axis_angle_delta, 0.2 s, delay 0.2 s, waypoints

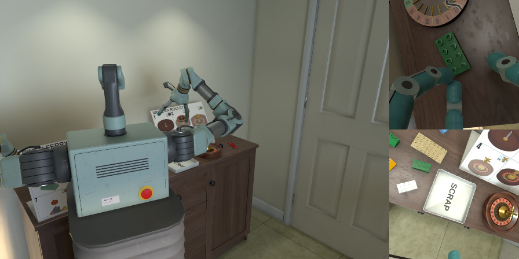R 528 -376 344, 57 10 -82, 18 -98 0, 142, tips 0 -82 147, 71 41 147, -71 41 147. L 616 297 71, 24 -44 -86, -87 -49 0, 30, tips 0 49 147, 9 -5 147, -9 -5 147. Base. Camera -839 132 728, 86 -40 -32, -41 -91 1

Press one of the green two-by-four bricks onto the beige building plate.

right position: 0.0 0.0 0.0; middle: 0.0 0.0 0.0
left position: 2.9 -1.8 -0.1; rotation: 0.91 0.23 0.33 0.6; gripper: 3.0; index: 0.0 0.0 0.0; middle: 0.0 0.0 0.0
base: 0.0 0.0 0.0
